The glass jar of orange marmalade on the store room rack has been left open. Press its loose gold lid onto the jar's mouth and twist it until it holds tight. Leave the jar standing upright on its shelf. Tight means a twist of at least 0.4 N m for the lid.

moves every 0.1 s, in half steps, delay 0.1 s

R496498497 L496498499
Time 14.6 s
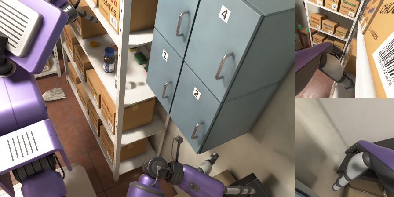C548 R617762388579537549556491417168t526481716i537682718m507683719r478684713l451681680e492789280 L427758641546564562584492446168t526518716i537318718m507317719r478316713l451319680e332656624

hold
Ri501500500m501500500r500482502l500496502 L496498497
Ri503500500m502500500r501428488l503461511
Ri504500500m503500500r503397448l510407492
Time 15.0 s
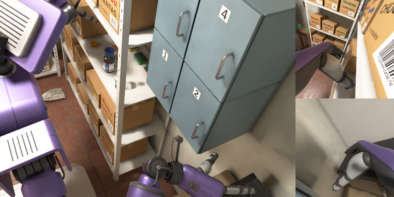C548 R617763388579537549556491417168t526482716i538682718m508683719r478656714l452669685e492789280 L426758641546564562584492446168t526518716i537318718m507317719r478316713l451319680e332656624

Rm503500500r504413407l513394443
Rr504461420l509433421
Rl502482438
Rl500501477
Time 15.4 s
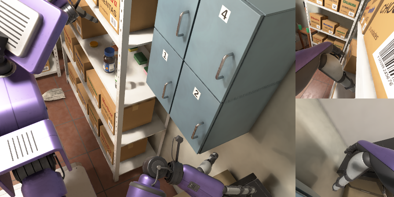C548 R617763388579537549555492417168t526481716i541682718m511683719r482570619l463566614e492789280 L426758641546564562584492446168t526518716i537318718m507317719r478316713l451319680e332656624

Rr500500497l500503492
Rr500500498l501502495 Li499500500m500503500
Li496500500m500534497r500518502l500504502
Rl501500498 Li493500499m501577474r501572489l503539511
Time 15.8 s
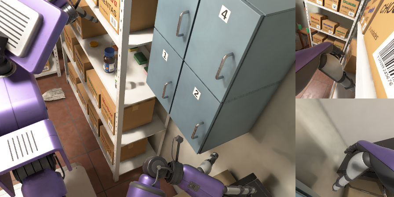C548 R617763388579537549556491417168t526481716i541682718m511683719r483570616l463569605e492789280 L426758641546564562584492446168t526518716i535318718m507327719r478320713l451320681e332656624

Li492500499m503594433r503603448l510593492
Li494499499m503567425r504587407l513606444
Lm503528447r503539419l509567421
Lr502507458l502518438
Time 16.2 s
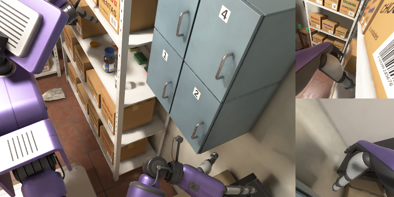C548 R617763388579537549555491417168t526481716i541682718m511683719r483570616l463569605e492789280 L426758641546564562584492446122t526519716i527317717m510423642r482430627l463435633e332656624

Lm501502489l500499476
Lm500500492r501500497l500497492
Rt500504501i501493501m500496500 L498500500t500496501i499512502l501499495
Rt500512502i501485501m500488500 L495512503503496496500t500488501i499519502
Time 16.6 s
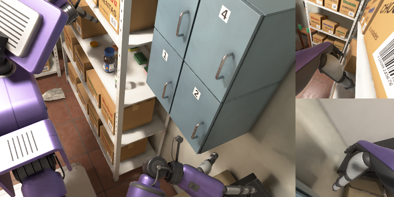C548 R617763388579537549556491417168t526482716i541680719m511682719r483570616l463569605e492789280 L426758641546564562584492446119t526518716i527320718m511424630r483430616l462432607e332656624

Ri500486500m500488500 L494528509503492492500i500517501
Rt500513500i500489500m500488500 L493542515504490488500t500487500i500513500
Rt500510500i500488500m500488500 L491550519504490488500t499488500i500513500
R496498497t500510499i500487500m500488500 L487554518504490488500t500486500i500513500
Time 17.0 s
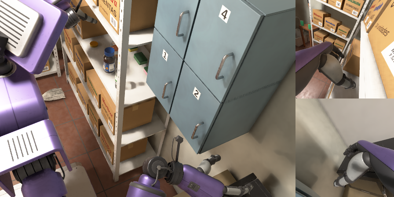C548 R617763388579537549556492417139t527499718i541662719m511666719r483570616l463569605e492789280 L426766645546558567587487452092t526501717i526343719m511424630r483430616l463432605e339660626

Rt500511500i500488500m500488500 L487558516504490488500t500486500i500513500
Rt500511500i500488500m500488500 L486562514504492490500t500487500i500512500
Rt500512500i500488500m500488500 L488562512503496494500t500488500i500506500e553544525
Rt500511500i500495500m500488500 L488562510501500496500t500489500i500504500e545544524
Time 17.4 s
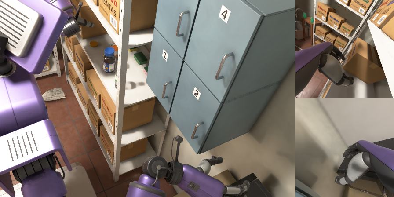C548 R617763388579537549556492417109t527512718i541645719m511650719r483570616l463569605e492789280 L424779648546551572588482456067t526484717i526358719m511424630r483430616l463432605e348667631

Rt500510500i500495500m500490500 L490562513t500494500i500507500m500500498r499499498l500499498
Rt500503500i500497500m500495500 L496560513498502502500t500499500i500501500m500499500r499500500l500500499
Rt500503500m500497500 L502558514495504507500t500496500i500504500m500499500r500500499
Rt500503500 L508556515494506509500t500498500i500497500m500500501r500500501l501500501
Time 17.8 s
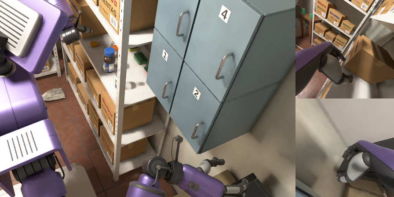C548 R617763388579537549556492417094t527520718i541640719m511641719r483570616l463569605e492789280 L424793652547552572588483455060t526479717i526361719m511423629r482430615l462432604e355674634

Rt500505500i500498500m500497500r500501498l500500498 L511554518492506511500
Rt500502500i500499500m500499500r500501500l500500499 L515552521491504515500
Rt500504500i500497500m500498500r500500499 L520550524490506514500
Rt499500500i500501500m500501500r500500501l501500501 L524546524490506514500
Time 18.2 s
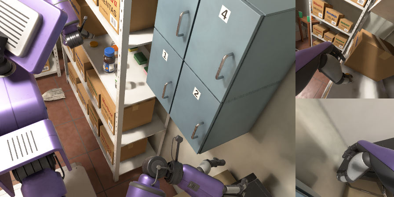C548 R617763388579537549556492417089t527524718i541639719m511639719r483571615l462569604e492789280 L428805656544559568587489452059t526477717i526360719m511424630r483430616l463431605e361678635

L522542524490506514500
L523536522491506515500
Rt500499500 L519534519492504513500
L519528517492504511500
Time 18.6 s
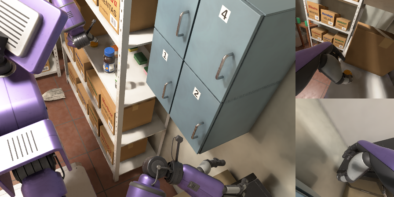C548 R617763388579537549556492417089t526524718i541640719m511640719r483571616l463569604e492789280 L433815661539567563587496450059t526477717i526360719m511424630r483430616l463431605e368681635

L516524517494504509500
L512520512495504507500
L507516509495504505500
L503508505
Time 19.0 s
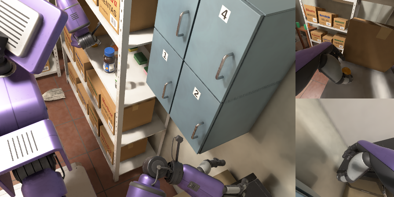C548 R617763388579537549556491417090t526524718i541640719m511640719r483571616l463569604e492789280 L436820664536572560586500448059t526477717i526360719m511424630r483430616l463431605e371682635

hold
hold
hold
hold
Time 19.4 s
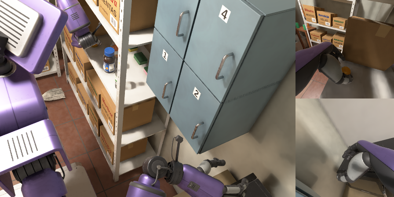C548 R617763388579537549556491417090t526524718i541640719m511640719r483571616l463569604e492789280 L436821664536572559585500448059t526477717i526360719m511424630r483430616l463431605e371682635

hold
R497498493 L496498499
R495498491 L494496499
hold
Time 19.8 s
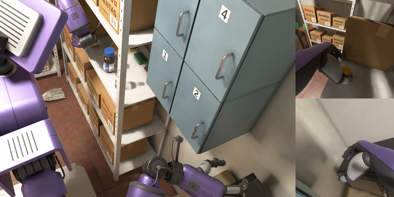C548 R617762388579537549556491417090t526524718i541640719m511640719r483571616l463569604e492789280 L436821664536572559585500448059t526477717i526360719m511424630r483430616l463431605e371682635

R495498495
hold
hold
Lt500495500i500505500
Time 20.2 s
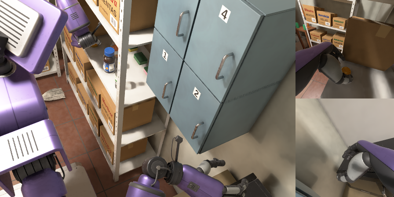C548 R616762388579537549556491417090t526524718i541640719m511640719r483571616l463569604e492789280 L436821665536572559585500448059t526477717i526360719m511424630r483430616l463431605e371682635

L499502496
L499506494t500495500i500505500
L499508494t500496500i500504500
L501506494i500504500m500500499r500500499l500500499
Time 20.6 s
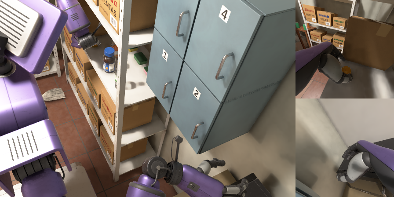C548 R616762388579537549556491417090t526524718i541640719m511640719r483571616l463569604e492789280 L436822664536572559585500448051t527471717i526365719m511424630r483430616l463431605e372683635

L501506494t500501500i500501500m500500501r500501500l500501500
L499508494500500502500t500497500i500504500m500500499r500500499l500500499
L499510494t500488499i501512499m500500496r500499496l501499496
L499510496t500499500i500501500m500500501r500499500l501500500
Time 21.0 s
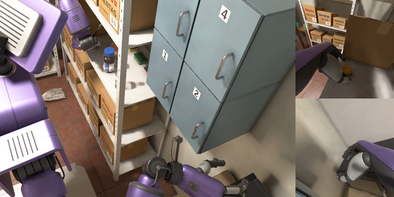C548 R616762387579537549556491417090t526524718i541640719m511640719r483571616l463569604e492789280 L437824663536572559586501448043t527467717i527371719m511424628r483430614l462431603e375684635

L498508498i500496500m500500502
L498508500
L498508500r500500501
L496510499
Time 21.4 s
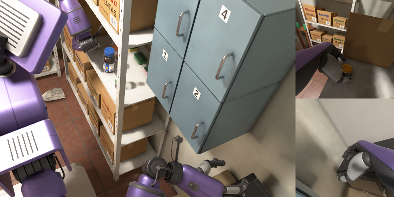C548 R616762387579537549556491417090t526524718i541640719m511640719r483571616l463569604e492789280 L437826662536572559585500448048t527469718i527367719m511424630r483429615l463432604e377686635

L496510499e520522501
L496510499e520520501
R496498499 L498498500t497500500i499500500e523506496
L498496500
